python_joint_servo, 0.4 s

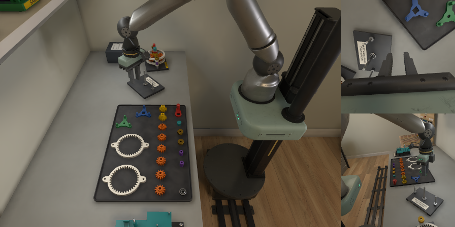R joints -6 32 -7 91 4 57 35, 593 7 121, 0 0 -100, 60 80 0, 24. Torso joints 513. Base. Camera 441 762 662, 0 -71 -71, -100 0 1
arm.servo_j([-0.102, 0.553, -0.123, 1.594, 0.074, 1.001, 0.607])
arm.gripper.move(0.024)
torso.move(0.513)
base.move(0.000, 0.000, 0.000)

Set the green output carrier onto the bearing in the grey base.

arm.servo_j([-0.313, 0.673, -0.232, 1.501, 0.168, 0.985, 1.255])
